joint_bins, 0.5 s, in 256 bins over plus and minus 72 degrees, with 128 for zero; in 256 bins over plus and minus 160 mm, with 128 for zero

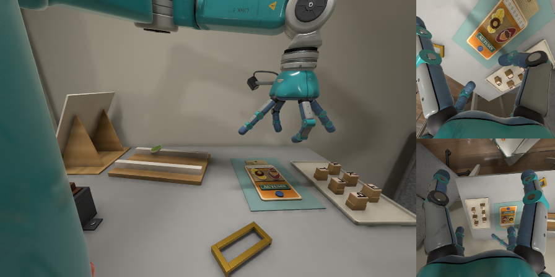R joints 103 33 -69 92 105 -96 -8, 418 -32 1057, 0 0 -100, 0 100 0, 126, tips 0 -73 123, 72 0 123, 0 72 123, -72 0 123. L joints 93 57 -85 102 -81 79 115, 468 200 945, 1 0 -100, 61 79 0, 55, tips 0 34 114, 95 0 109, 0 -34 114, -96 0 109. Torso joints 411. Head 49 19. Camera 138 71 1046, 62 72 -33, 76 -65 0

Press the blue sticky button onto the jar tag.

done
